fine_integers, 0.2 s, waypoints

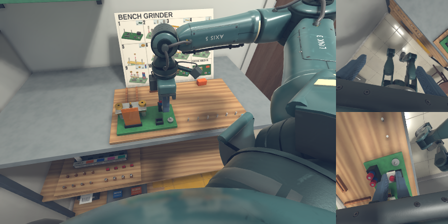R 376 -284 93, 0 0 -100, -83 55 0, 17. L 376 179 340, 0 0 -100, 0 -100 0, 110. Base. Head -40 46. Camera 91 -52 442, 53 -45 -72, -65 -76 0
37647,-28350,9336,-14886,27664,-75,1713,37564,17904,33962,31408,-9,16,11000,0,0,0,-7025,8000

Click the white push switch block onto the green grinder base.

37871,-25919,7936,-14983,27546,-12,25,37582,17918,34027,31400,-11,9,11000,-12,-4,-4,-6939,7988
